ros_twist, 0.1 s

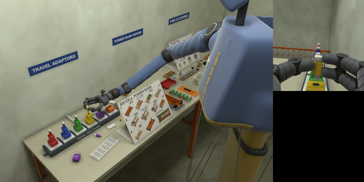R 890 -175 177, 62 78 2, 78 -62 1, 12, tips 0 -19 158, 15 16 159, -15 16 159. Base. Camera 440 1088 1134, 7 -84 -54, -100 -7 -1

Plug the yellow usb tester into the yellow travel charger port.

twist: {linear: {x: 0.005, y: 0.003, z: -0.004}, angular: {x: 0.01, y: 0.04, z: -0.03}}
gripper: {position: 0.000}
thumb: {thumb_x: 0.000, thumb_y: 0.000, thumb_z: 0.000}
index: {index_x: 0.000, index_y: 0.000, index_z: 0.000}
middle: {middle_x: 0.000, middle_y: 0.000, middle_z: 0.000}
cmd_vel: {linear: {x: 0.000, y: 0.000}, angular: {z: 0.00}}
